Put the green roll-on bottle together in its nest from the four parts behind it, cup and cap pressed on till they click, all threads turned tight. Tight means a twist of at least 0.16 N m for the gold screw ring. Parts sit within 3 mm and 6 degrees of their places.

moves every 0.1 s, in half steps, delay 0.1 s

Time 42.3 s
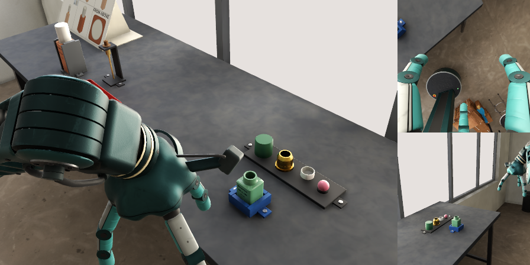C537 R485603325513599494454500411148t500416653i573542653m427542653e420570348

hold
R501502514500498496500t500506500i495497500m505497500
R506506538501494490500t500512500i490494500m510494500
R512508565503490484500t500511500i490494500m510494500
R518512587502486480500t500509500i491495500m509495500
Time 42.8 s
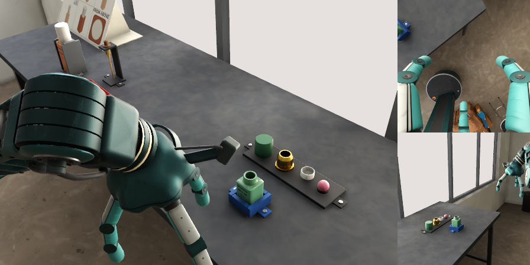C537 R487604332520598495458504409130t500427653i564537653m436537653e417575352

R519514597502484476500t500506500i491495500m509495500
R519514599502482476500t500505500i491495500m509495500
R517514599500480474500t500505500i491495500m509495500
R519516599500478474500t500507500i491495500m509495500
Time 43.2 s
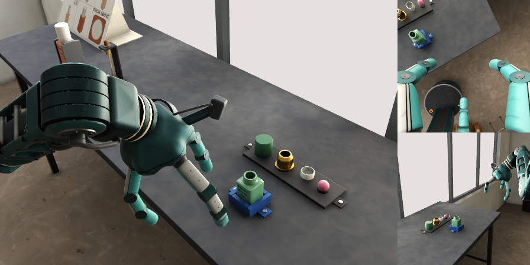C537 R491607354538593499472511405110t500434653i553531653m447531653e411585364

R519516599498478474500t500508500i491495500m509495500
R519516599496480474500t500508500i490494500m510494500
R519516599495482472500t500508500i490494500m510494500
R519516599495482472500t500508500i490494500m510494500
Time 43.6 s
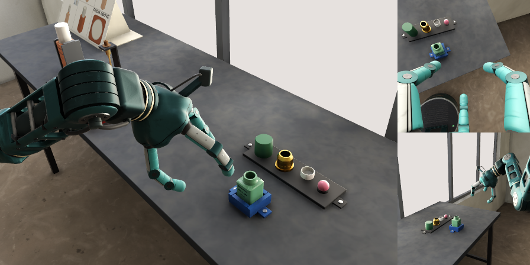C537 R496610376555583504489512401086t500444653i542524653m458524653e405591374

R517514599495482472500t500508500i490494500m510494500
R517514597496484474500t500509500i491495500m509495500
R516514591496488476500t500512500i495497500m505497500
R515514579498490478500t500512500i496498500m504498500
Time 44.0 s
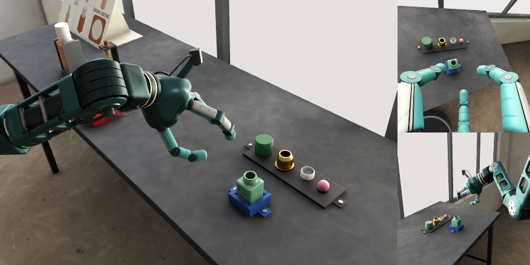C537 R500613397569572508502508400062t500455653i532518653m468518653e399595382

R511510551488482483500t500502499i497498499m503498499
R504504520471470489500t500509497i486492495m514492495
R502498502453456492500t500504500i499500500m501500500
R500500498435442494500t500507499i494496498m506497498
